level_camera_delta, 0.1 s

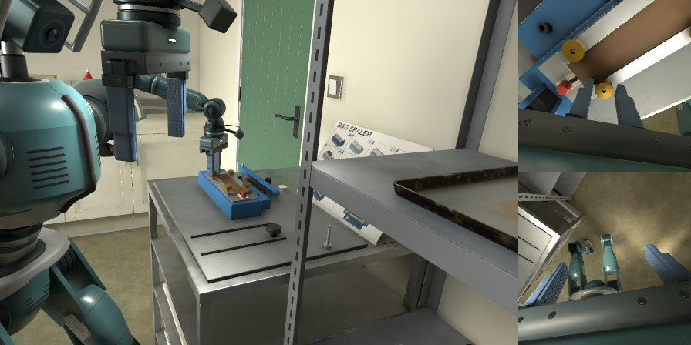R -116 98 408, 0 100 0, -21 0 -98, 110. L -129 379 1136, 1 100 1, -37 1 -93, 31. Base. Camera 481, 2 31 95, 100 -5 0

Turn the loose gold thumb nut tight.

R500500500 L500500500500443500500
